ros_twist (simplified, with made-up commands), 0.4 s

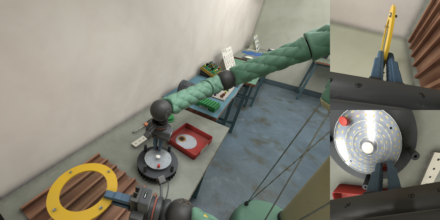R 839 -35 77, -1 0 -100, 95 -30 -1, 11. L 963 273 174, 98 -19 -1, -1 0 -100, 7. Base. Camera 841 551 658, -2 -85 -53, -100 -3 9

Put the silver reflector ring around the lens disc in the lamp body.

right_twist: {linear: {x: 0.000, y: 0.000, z: -0.002}, angular: {x: 0.00, y: 0.00, z: 0.00}}
right_gripper: {position: 0.026}
left_twist: {linear: {x: -0.001, y: 0.000, z: 0.001}, angular: {x: 0.00, y: 0.00, z: 0.00}}
left_gripper: {position: 0.000}
cmd_vel: {linear: {x: 0.000, y: 0.000}, angular: {z: 0.000}}
